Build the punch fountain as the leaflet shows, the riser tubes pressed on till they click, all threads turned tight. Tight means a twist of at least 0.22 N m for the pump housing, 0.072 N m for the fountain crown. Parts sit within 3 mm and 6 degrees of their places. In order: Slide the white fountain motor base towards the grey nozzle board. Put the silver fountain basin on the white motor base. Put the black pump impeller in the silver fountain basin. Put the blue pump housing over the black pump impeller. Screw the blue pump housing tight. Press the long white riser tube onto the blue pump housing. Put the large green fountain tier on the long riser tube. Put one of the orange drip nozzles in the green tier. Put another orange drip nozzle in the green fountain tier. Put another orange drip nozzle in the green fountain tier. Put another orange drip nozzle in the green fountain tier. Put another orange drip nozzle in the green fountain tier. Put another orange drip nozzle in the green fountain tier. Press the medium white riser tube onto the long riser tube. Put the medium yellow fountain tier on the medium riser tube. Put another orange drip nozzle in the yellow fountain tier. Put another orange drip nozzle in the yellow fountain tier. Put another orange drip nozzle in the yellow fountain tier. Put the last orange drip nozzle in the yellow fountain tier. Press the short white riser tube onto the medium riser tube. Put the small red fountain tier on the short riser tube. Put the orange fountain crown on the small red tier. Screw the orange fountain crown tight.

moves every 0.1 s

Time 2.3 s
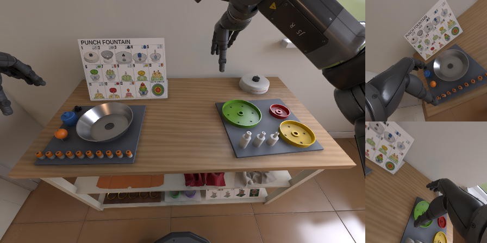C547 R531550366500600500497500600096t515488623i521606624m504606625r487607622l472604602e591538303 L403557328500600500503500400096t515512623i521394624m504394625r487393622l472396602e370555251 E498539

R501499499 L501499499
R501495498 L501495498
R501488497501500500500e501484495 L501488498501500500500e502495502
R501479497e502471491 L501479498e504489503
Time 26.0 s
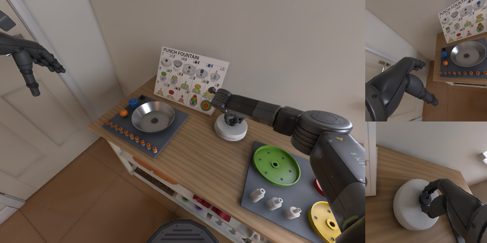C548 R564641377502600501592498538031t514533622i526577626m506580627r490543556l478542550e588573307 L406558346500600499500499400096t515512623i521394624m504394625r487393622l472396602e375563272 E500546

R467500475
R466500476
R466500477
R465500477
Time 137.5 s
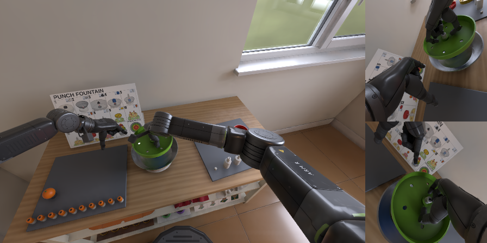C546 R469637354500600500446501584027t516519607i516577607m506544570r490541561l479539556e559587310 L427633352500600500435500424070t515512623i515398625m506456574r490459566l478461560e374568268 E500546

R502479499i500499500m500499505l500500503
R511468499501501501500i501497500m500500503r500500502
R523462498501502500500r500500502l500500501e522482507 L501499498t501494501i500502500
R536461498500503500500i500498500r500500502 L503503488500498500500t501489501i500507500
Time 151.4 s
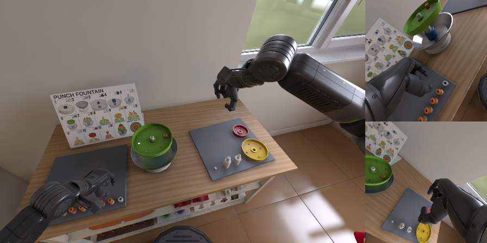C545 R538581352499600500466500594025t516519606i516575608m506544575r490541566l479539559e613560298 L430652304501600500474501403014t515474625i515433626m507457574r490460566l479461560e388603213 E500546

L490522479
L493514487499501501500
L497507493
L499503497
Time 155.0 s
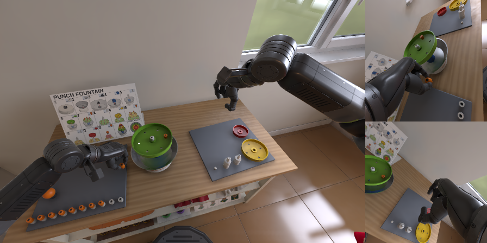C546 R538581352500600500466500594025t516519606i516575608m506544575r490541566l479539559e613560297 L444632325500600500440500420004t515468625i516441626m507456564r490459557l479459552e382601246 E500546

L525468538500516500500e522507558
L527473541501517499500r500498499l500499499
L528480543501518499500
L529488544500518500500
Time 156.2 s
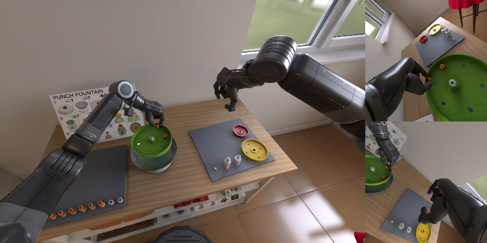C546 R538581352499600500466500594025t516519606i516575608m506544575r490541566l479539559e613560296 L473627370500600499403500475005t515468625i516441626m507455563r490457556l478458551e418596299 E500546

L499504499
L499500499501499500500
hold
hold
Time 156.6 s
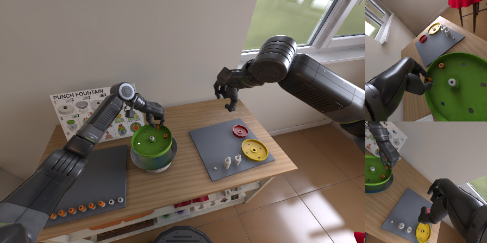C546 R538581352499600500466500594025t516519606i516575608m506544575r490541566l479539559e613560297 L473628370500600500403500474005t515468625i516441626m507455563r490457556l478458551e418597298 E500546

hold
L499499499
L498499498
hold
L499499498
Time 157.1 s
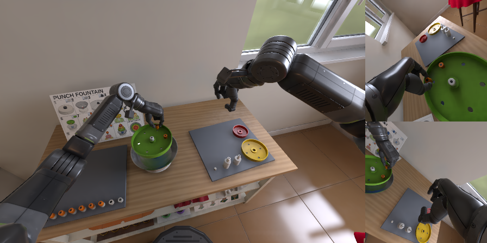C546 R538581352499600500466500594025t516519606i516575608m506544575r490541566l479539559e613560297 L473628370500600500403500474005t515468625i516441626m507455563r490457556l478458551e418597298 E500546

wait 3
L499500498
L499500497
L499501497
L499501497
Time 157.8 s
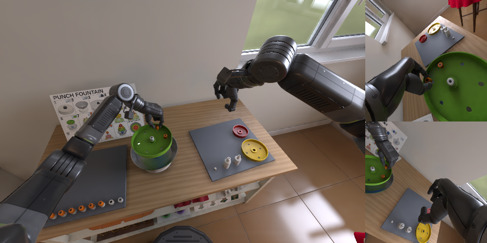C546 R538581352499600500466500594025t516519606i516575608m506544575r490541566l479539559e613560297 L472628369500600500403500474005t515468625i516441626m507455563r490457556l478458551e417597298 E500546

L499503497
L499504498
L500505499
L500504499
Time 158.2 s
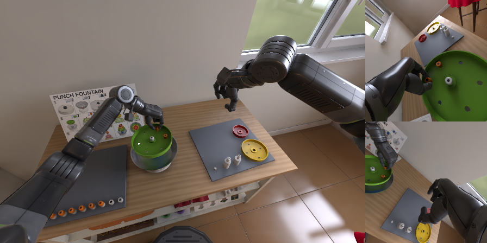C546 R538581352499600500466500594025t516519606i516575608m506544575r490541566l479539559e613560297 L472630369500600500403500474005t515468625i516441626m507455563r490457556l478458551e417598297 E500546

L500504499
L500504499
L500503499
hold
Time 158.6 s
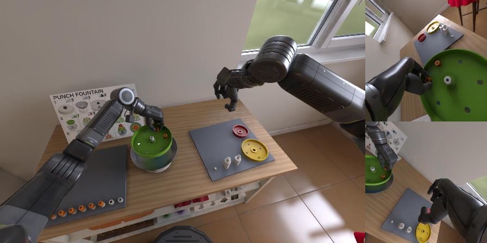C546 R538581352499600500466500594025t516519606i516575608m506544575r490541566l479539559e613560297 L472632369500600500403500474005t515468625i516441626m507455563r490457556l478458551e418599296 E500546

hold
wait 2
Lt501495499i501505499
Lt501500500i500501500
Lt500501500i500499500
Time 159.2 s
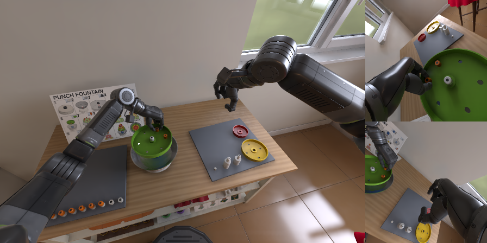C546 R538581352499600500466500594025t516519606i516575608m506544575r490541566l479539559e613560297 L472632369500600500403500474006t515468625i516440626m507455563r490457556l478458551e418599296 E500546

Lt500502500i500499500
Lt500502500i500498500
Lt500503500i500497500
Lt500503500i499497500
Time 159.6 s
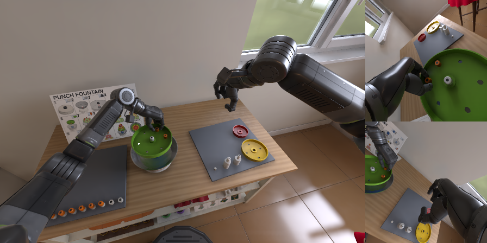C546 R538581352499600500466500594025t516519606i516575608m506544575r490541566l479539559e613560297 L472632369500600500403500474010t515472625i516438626m507455563r490457556l478458551e418599296 E500546

Lt500501500i499497500m500500502r500502504l500502503
Li500498499m500501507r500501504l501503505
Lt500499499i500499499m500501505r500502507l500501503
Lt500499500l501501505
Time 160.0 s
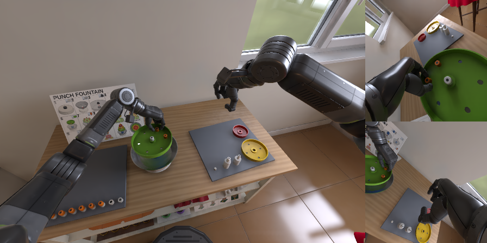C546 R538581352499600500466500594025t516519606i516575608m506544575r490541566l479539559e613560297 L472632369500600500403500474011t515472624i515435625m507456569r490459562l478460555e418599296 E500546

Lm499501504r500501505
L499493499r500500502l501501504
L498484498r500500502l500500502
L493479490500497500500t500502500i500498500m500500502
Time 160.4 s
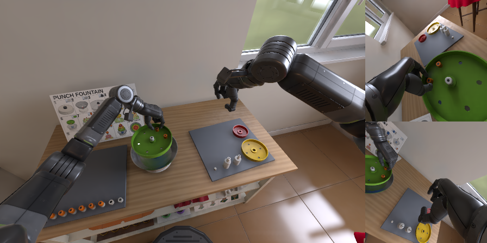C546 R538581352499600500466500594025t516519606i516575608m506544575r490541566l479539559e613560297 L472628368500600500404500474010t515472625i515435625m506458572r490460565l479461559e417598297 E500546

L485481478500492500500m500499502
L476487467500487500500
L470491460500484500500
L468495457500483500500
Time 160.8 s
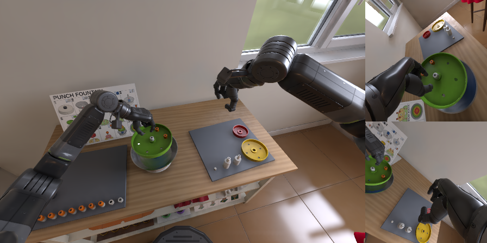C546 R538581352499600500466500594025t516519606i516575608m506544575r490541566l479539559e613560297 L461623354500600501411500455014t515474625i515433625m506457574r490460566l479461559e404601286 E500546

L468498456500482500500
L469501457499482499500
L469505457499483500500
L470511458499483500500e470495445
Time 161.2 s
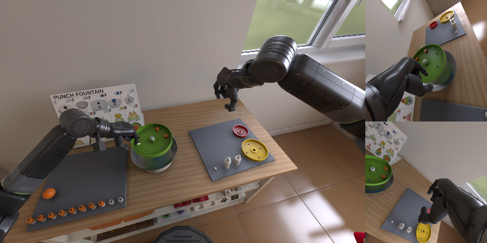C546 R538581352499600500466500594025t516519606i516575608m506544575r490541566l479539559e613560297 L448625337500600501425501434014t515474625i515433625m506457574r490460566l479461559e388601265 E500546

L470517459499484500500e474492443
L472523461500485500500
L474528463500485500500
L475531465499486500500
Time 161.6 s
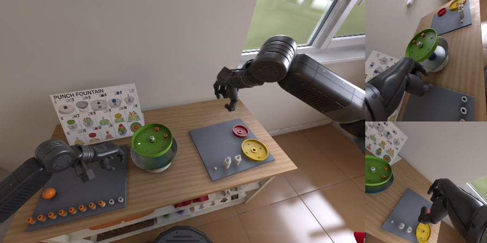C546 R538581352499600500466500594025t516519606i516575608m506544575r490541566l479539559e614560297 L437635321501600501442501418014t515474625i515433625m506457574r490460566l479461559e379597240 E500546

L475532465499486501500e495490448
L475532465499486501500e503495447
L475532465500486501500e510499446
L476531467500487501500e515501449
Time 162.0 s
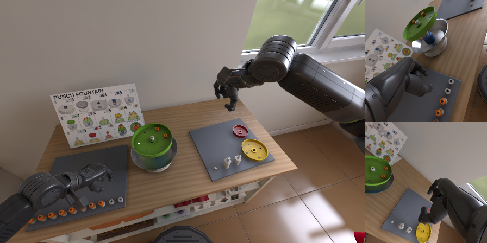C546 R538581352499600500466500594025t516519606i516575608m506544575r490541566l479539559e614560297 L426649307500600501460501408014t515474625i515433625m506457574r490460566l479461559e379594218 E500546

L478530468499488500500
L482523475499490500500
L488516482499493501500
L493509491500496501500
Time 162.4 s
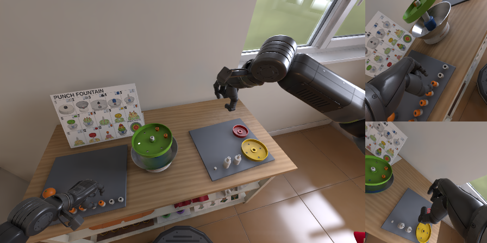C545 R538581352499600500466500594025t516519606i516575608m506544575r490541566l479539559e613560298 L419657297500600500472500404014t515474625i515433625m506457574r490460566l479461559e385594203 E500546

L497504496
hold
hold
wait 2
L501500500500499500500
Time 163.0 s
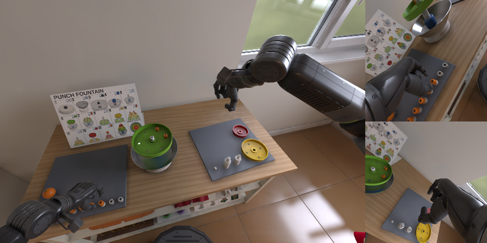C545 R538581352500600500466500594025t516519606i516575608m506544575r490541566l479539559e613560298 L418658297500600500473500404014t515474625i515433625m506457574r490460566l479461559e386594202 E500546

L502500501
hold
L501499501
hold
hold
